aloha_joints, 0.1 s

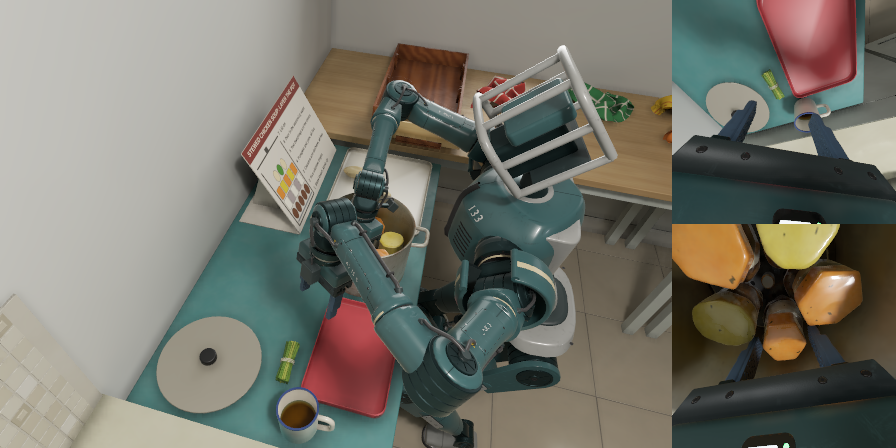R joints 106 12 -99 106 -83 72 -142, 377 57 107, 9 15 -98, -82 57 1, 65. L joints 142 58 -121 114 109 -97 103, 396 300 236, 10 15 -98, -81 58 1, 74. Torso joints 260. Base. Camera 252 782 985, 16 -67 -73, -97 -26 3
[2.480, 1.016, -2.108, 1.981, 1.908, -1.691, 1.790, 0.67, 1.842, 0.203, -1.723, 1.846, -1.443, 1.260, -2.475, 0.59, 0.260, 0.000, 0.000, 0.000]

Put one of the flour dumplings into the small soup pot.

[2.480, 1.016, -2.108, 1.982, 1.908, -1.691, 1.790, 0.67, 1.858, 0.206, -1.705, 1.842, -1.421, 1.278, -2.482, 0.59, 0.260, 0.000, 0.000, 0.000]
